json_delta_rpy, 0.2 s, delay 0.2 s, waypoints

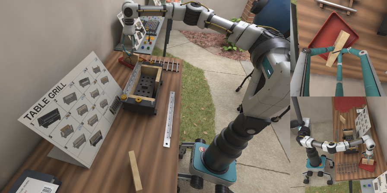R 772 -285 945, 0 4 -100, 16 99 4, 10, tips 0 -21 197, 5 5 198, -1 5 199. Base. Camera 362 583 1462, 22 -68 -70, -94 -34 3

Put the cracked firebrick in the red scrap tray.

{"arm": {"position": {"x": -0.1, "y": -0.2, "z": 1.2}, "rotation": {"roll": 0.2, "pitch": 0.2, "yaw": 0.4}, "grip": 0.23, "thumb": {"thumb_x": 0.0, "thumb_y": -17.0, "thumb_z": 0.0}, "index": {"index_x": 17.0, "index_y": 8.0, "index_z": 2.0}, "middle": {"middle_x": -15.0, "middle_y": 4.0, "middle_z": 0.0}}, "base": {"forward": -0.2, "left": 0.2, "turn_left": 0.0}}
